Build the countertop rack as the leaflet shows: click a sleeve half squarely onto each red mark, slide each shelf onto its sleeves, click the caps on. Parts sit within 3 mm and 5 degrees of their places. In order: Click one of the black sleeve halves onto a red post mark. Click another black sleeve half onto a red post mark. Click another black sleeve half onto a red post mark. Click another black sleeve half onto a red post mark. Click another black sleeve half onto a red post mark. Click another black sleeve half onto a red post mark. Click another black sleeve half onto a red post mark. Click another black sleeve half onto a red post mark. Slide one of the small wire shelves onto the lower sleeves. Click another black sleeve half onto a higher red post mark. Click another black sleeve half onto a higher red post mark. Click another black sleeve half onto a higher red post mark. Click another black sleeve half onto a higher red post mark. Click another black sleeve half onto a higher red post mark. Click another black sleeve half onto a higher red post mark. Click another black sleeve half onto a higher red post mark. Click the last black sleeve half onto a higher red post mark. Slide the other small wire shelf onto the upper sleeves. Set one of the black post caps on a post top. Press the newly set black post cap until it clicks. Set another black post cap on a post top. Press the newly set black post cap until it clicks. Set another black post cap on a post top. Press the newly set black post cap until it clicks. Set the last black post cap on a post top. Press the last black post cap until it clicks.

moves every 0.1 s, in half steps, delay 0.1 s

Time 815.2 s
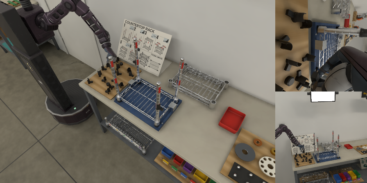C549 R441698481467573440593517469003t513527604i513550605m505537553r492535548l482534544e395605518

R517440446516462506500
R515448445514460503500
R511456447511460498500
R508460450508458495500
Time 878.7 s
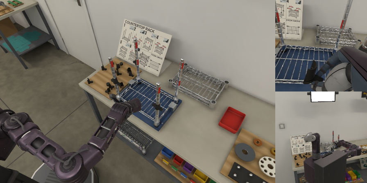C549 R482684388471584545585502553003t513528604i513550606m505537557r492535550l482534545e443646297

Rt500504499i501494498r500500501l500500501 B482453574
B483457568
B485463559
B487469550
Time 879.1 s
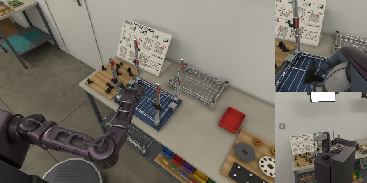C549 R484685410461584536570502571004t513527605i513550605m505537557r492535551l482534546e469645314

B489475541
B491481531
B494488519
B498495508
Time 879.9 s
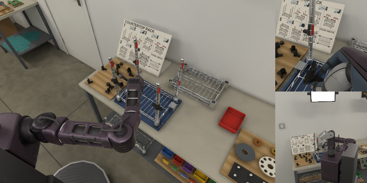C549 R482684421457585532561502579004t513527605i513550605m505537557r492535551l482534546e478645322

R515496519498502494500
R531490540497506485500
R541488557498506482500
R544488564499504487500
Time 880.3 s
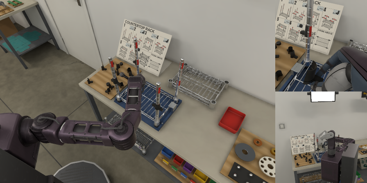C549 R486683426463587532563499578004t513527605i513550605m505537557r492535551l482534546e479645329

R541488578496502491500t500506499
R538490592493500493500t500507498
R534492600490500492500t500508498i501493498m500500499r500500499l500500499
R530492597491500494500t501509498r499500498
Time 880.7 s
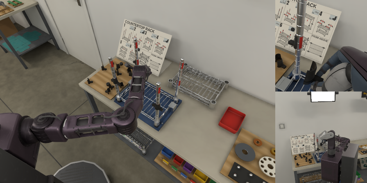C549 R494682440467590529563498577004t513527605i513550605m505537557r492535551l482534546e479647343

R523492583492502495500t501509497i501491497m500500498l500500498
R517494563495502496500r500501498
R508496535m500500498l500501499
Rl500501499
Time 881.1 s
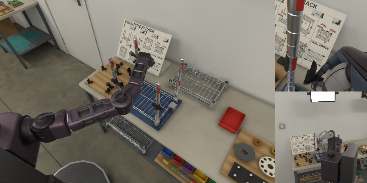C549 R500681457470592524564501577003t513528604i513550605m505537555r492536549l482534544e473650367

R500498500499500498500t501507498i501492498
Rt501504499i501495499m500500501r500499500
R497498499m500500502r500499501l501499501
Rr500499502l501499502
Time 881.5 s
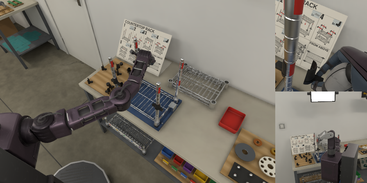C549 R501681458471593523563501577003t513528604i513550606m505537554r492536548l482535543e472650368

R492504503502502499500m500500502
R480514510503504501500
R470520517501504502500
R468514521
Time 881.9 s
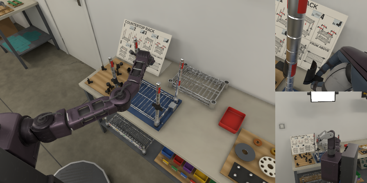C549 R499682459471593524564500576003t513527604i513550606m505537556r492535550l482534545e472650368

R471508518501502502500
R478502514
R483500511
R483498511498500501500
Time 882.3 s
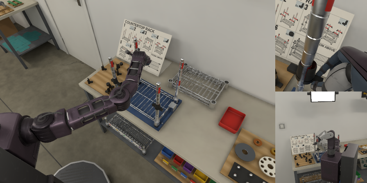C549 R494684463470592525566500575003t513527604i513550606m505537556r492535550l482534545e472651369

R485498510497500502500
R485496510497500502500
R484498508
R482498509498500501500t503506499i501493498
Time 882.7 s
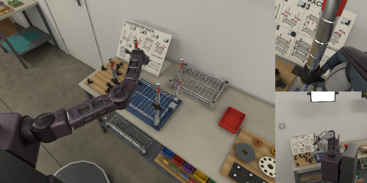C549 R492684464470592524566502575003t511528604i513550606m505537557r492535550l482534545e471651372

R480498510t504507498i501492497
R480496513t504508498i501491497m500500499r500500499l500500499
R478496514t505509498i501490497m500500498
R480496513501498502500r500501498
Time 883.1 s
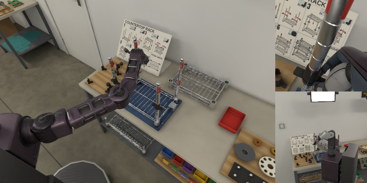C549 R491684465470592523567503575003t510528604i513550606m505537556r492535550l482534545e470651373

Rt506509498m500500498l500501499
hold
hold
R485498507t506508498i501491497
R494498502504498500500t503507498i501492497
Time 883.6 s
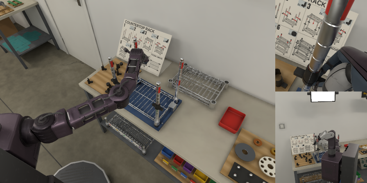C549 R491684465469592523567504574003t510528604i513551606m505537554r492536548l482535544e470651373

R501500497505496497500t503506499i501492498m500500501
R506500494505496497500i501493498r499499501l500499501
R510500489503498498500m500500502
R513500487t501506498i501494498
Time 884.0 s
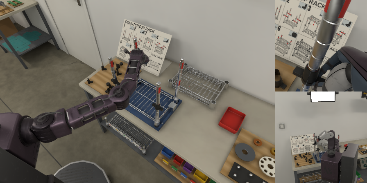C549 R492684465470592525565501576003t511528605i513550606m505537555r492535549l482534544e471651371

R511500488t500505498r500500501l501500501
Rt498505498m500500501
Rm500500501r500500501
Rl500500501
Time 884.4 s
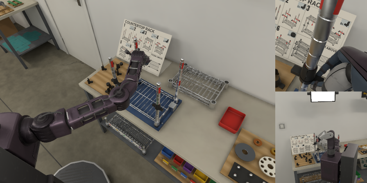C549 R493684464470592525565500576003t513527604i513550606m505537556r491535550l482534545e471651370

hold
R514494484t498503499i500497499
R529486467500500500500t501500500i500499500l500500499
R529474445503496501500t500498500i500502500
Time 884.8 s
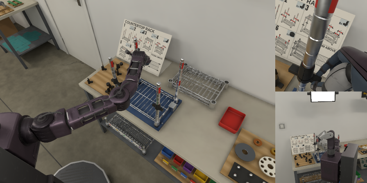C549 R496684461470592525565500576004t513527604i513551606m505537557r491535550l482534546e472651368

R514466429503490501500t501495500i500504500
R489460417506486501500t500494500i500508500m500500502r500500502l500500501
R471456407507482500500i499506500r500499503
R460452397508478497500t499497500m500501503r500499504e521484386
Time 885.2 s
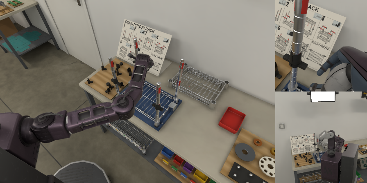C549 R497677448468591526560498580011t513523604i513556606m505537558r491535551l481534546e477649357

R456450395505476492500t499499500m500500502l500500501e510492391
R450450397501474487500m500500502l500500501
R446450402496474479500r500500501l500500501
R442450411494474473500m500500502l500500501
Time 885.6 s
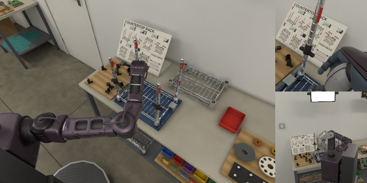C549 R488668428471593524546492588014t513521604i513558606m505537560r491534554l481534547e479646334

R441456424490474470500l500500501
R438464438488476467500l501500501
R436472449485476467500l501500501
R432480461485476467500e491462479
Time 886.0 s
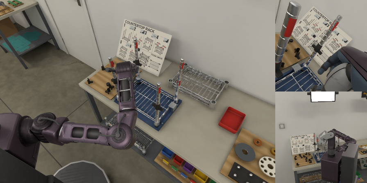C549 R477660413489598515529489595014t513521604i513558606m505537562r491534555l482534548e478644322

R426488470485476467500l500500501e489446483
R414502482488476470500e487436494
R405518493487474473500e489440509
R404536510490474478500l500499501e498464534
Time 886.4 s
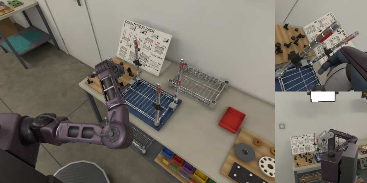C549 R463659406510599506511493599014t513521604i513558606m505537562r491534555l482534549e476635318

R404552529495476482500
R413564547501478487500
R424572559504482488500l501500500
R437578569507484488500
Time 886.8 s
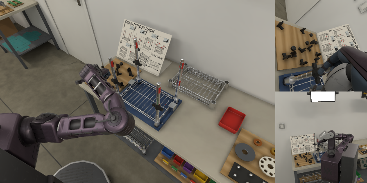C549 R444671414522597506493495600014t513521604i512558606m505537562r491534555l482533550e478634335

R451578579507486486500
R466578587508488483500
R478576591509488480500
R487574594508490476500
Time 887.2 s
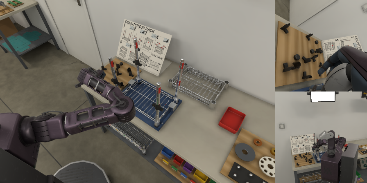C549 R437685429530594512484492598014t513521604i512558606m505537562r491534555l482533550e477645352

R495572599506492472500e468580580
R501568602504492469500
R507566603503492467500
R512564599502492466500
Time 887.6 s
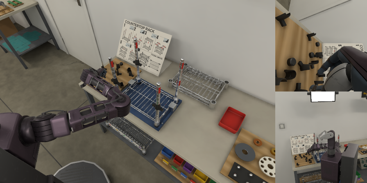C549 R437701451548586518476493597014t512521604i512558606m505537562r491534555l482533550e468666372

R515562600502494466500
R517554592501494468500
R515546578500496471500
R513528553500496478500
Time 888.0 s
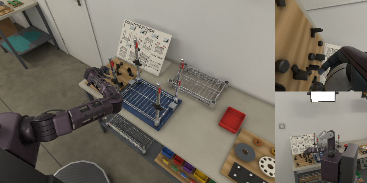C549 R439711468563575520472498596014t512521604i512558606m505537562r491534555l482533550e460674382

R507512526
hold
hold
hold
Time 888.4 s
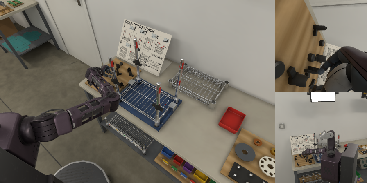C549 R441714473568571521470500596014t512521604i512558606m505537562r491534555l482533550e455677386

hold
hold
R501498497
R502496496
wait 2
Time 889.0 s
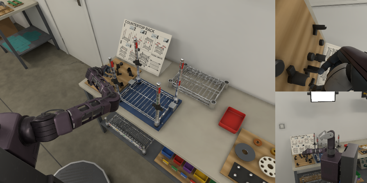C549 R441713473568571521470500596014t512521604i512558606m505537562r491534555l482533550e455676385

hold
R497526499
R497550499500502500500
R497562499
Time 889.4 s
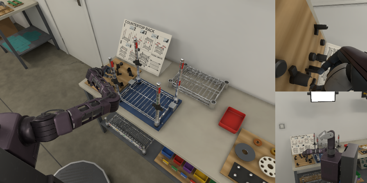C549 R441717473568571521471500596014t512521604i512558606m505537562r491534555l482533550e455677385

R497554502
R497542499
R497526499
hold
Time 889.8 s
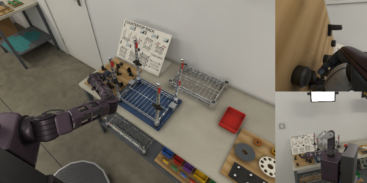C549 R441727473568571520471500596014t512521604i512558606m505537562r491534555l482533550e452682385

R499502498
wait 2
Rt500505500i500494500
hold
Rt500505500i501493500
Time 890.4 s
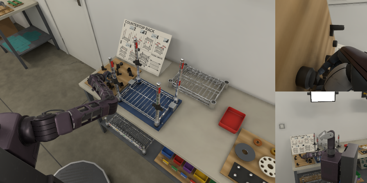C549 R441728473568571520471500596012t513522604i512557606m505537562r491534555l482533550e452683385

Rt500504500i501493500
Rt500504500i501493500
Rt500501500i500497499
Rt501506498i501493497m500499499r500500499l500500499
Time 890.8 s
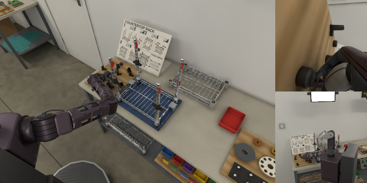C549 R441728473568571520471500596005t513526605i513550606m505537562r491534555l482533550e452682385

Rt501509497i501491496m500500497r500500497l500500498
Ri501492497
Rt501510497i502491497m500500497l501500498
Rm500500497r500500498l501500498
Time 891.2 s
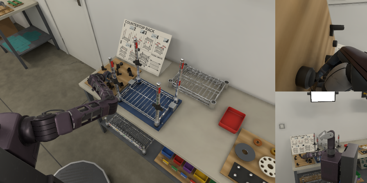C549 R441728473568571520471500596003t513527604i513549605m505537559r491534553l482533548e452682385

Rr500500498
hold
R499494498t501509498m500500498r500500498l500500498
R499468498e509480503
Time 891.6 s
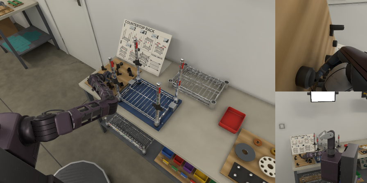C549 R441728473568571520471500596003t513527604i514549605m505537557r492534551l483533546e452682385

R498438497
R496418491501500502500m500500498r500501499l500501499
R494416483502498503500
R488420460503494508500
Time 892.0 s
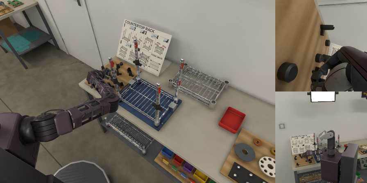C549 R441718472567571520471500596003t513527605i514549605m506537555r492534549l482534544e455678385

R482424435503490512500
R481426415503490515500r500501499l500501499
R481424408502490518500
R482424407500488519500
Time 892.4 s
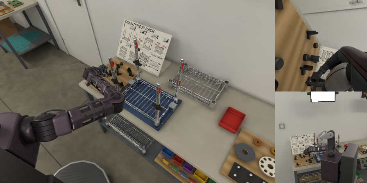C549 R438703462561575526466495594003t513527605i514549605m506537554r492535549l482535544e464670378

R487426406500490519500
R493424404499492517500
R498424406495492515500
R508424406493494514500
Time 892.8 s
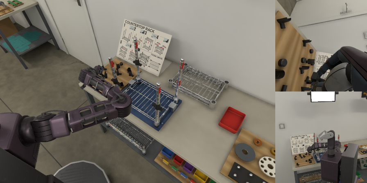C549 R435688443549582530460490591003t513527605i514549605m506537554r492535548l482535543e474657364

R517426408492496513500
R528426411489500512500e511426393
R534426413487502509500
R547430417484506505500
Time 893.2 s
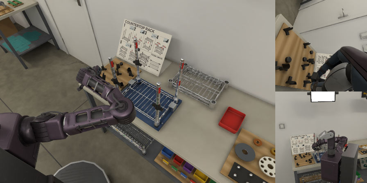C549 R439673425541587527458491590003t513527605i514549605m506537554r492535548l482535543e478641345

R557436423482510502500
R570440431482516498500e476444408
R579444437481520496500t502509497i500492497r500501499e466430415
R587454446482526490500e460426431
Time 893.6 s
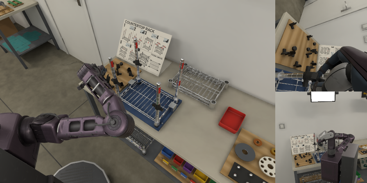C549 R450661408541590515464501593003t513527605i514549605m506537554r492535548l482535543e476630325

R592462457482532488500e456424450
R593474471486534485500e462438475
R591482482487536484500
R589494495491538482500
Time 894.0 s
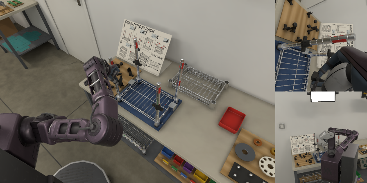C549 R469653398549587495484514598003t514527604i513549605m506537554r492536547l482535543e468616314

R589504505494538483500
R587512517496538483500
R589520528501538483500e504482554
R593528540502538482500e503482572
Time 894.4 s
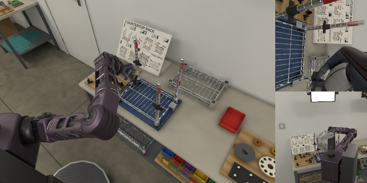C549 R487652398554581478512519597003t514527604i513549605m506537554r492536547l482535543e467611319

R594534549504536481500e513500582
R593540559505534482500e523526590
R593542563506530484500
R591544567506528484500
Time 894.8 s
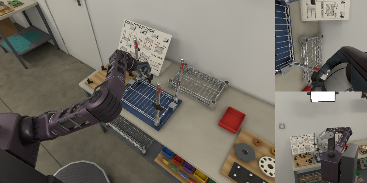C549 R506658406556575465538514591003t514527604i513549605m506537554r492536547l482535543e469611334

R586544566507524486500
R577544560508522487500
R567540552507518488500e503560579
R562536544505516490500t500509498e491542578
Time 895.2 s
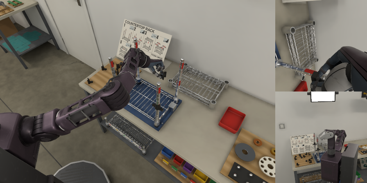C549 R524666419555572458554507584003t514527604i513549605m506537554r492536547l482535543e473623352

R555532541506514491500e480528580
R543528534507510493500
R523518521
R509506506
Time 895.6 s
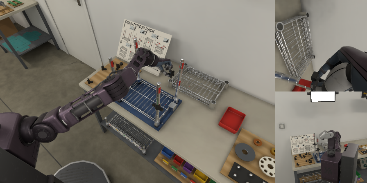C549 R536673428554571455563501577003t513527605i513549605m506537554r492536547l482535543e469630369

R500500500502500499500
hold
hold
hold
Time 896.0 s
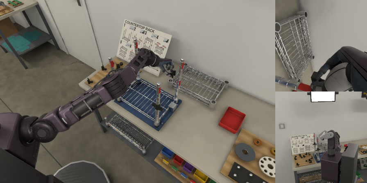C549 R536674428555571455564500577003t513527605i513549605m506537554r492536547l482535543e469630370

R498498497
R500506496
R505532492497500499500
R513552487494500499500
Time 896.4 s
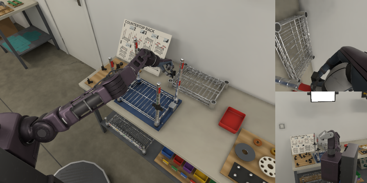C549 R536675428555571455563500577003t513527605i513549605m506537554r492536547l482535543e469630370

R519552481493500500500
R522538479
R519520481498500501500
R515506483498500501500
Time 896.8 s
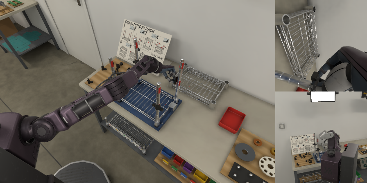C549 R541685425555569452564503577003t513527605i513549605m506537554r492536547l482535543e470635371

R510498486497500502500
R507498488495498503500
R507498488495498503500t499509497
R509498485495500503500
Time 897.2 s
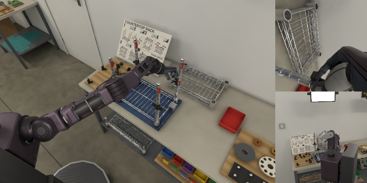C549 R543685423554569451563506578003t514527605i513549605m506537554r492536547l482535543e470636371

R511500484495500503500
R512500482
R515500479498500501500
R516500477
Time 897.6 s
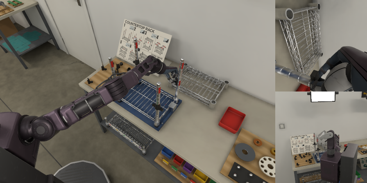C549 R544684423553569450562509578003t515527604i513549605m506537554r492536547l482535543e469637372

R515500479t495509497
Rt497509497i501490497
hold
hold
R506502484501504497500
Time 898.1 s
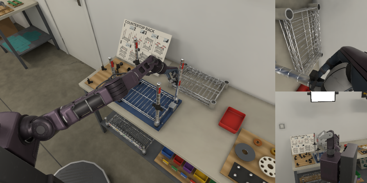C549 R544684423553569451561509579004t517526604i514548605m506537554r492536547l482535543e470637371

R500502488501504494500t497509498i501492498
R494502494505504492500t497508498r500500501
R490502499507504493500l500499501
R488502503m500500501
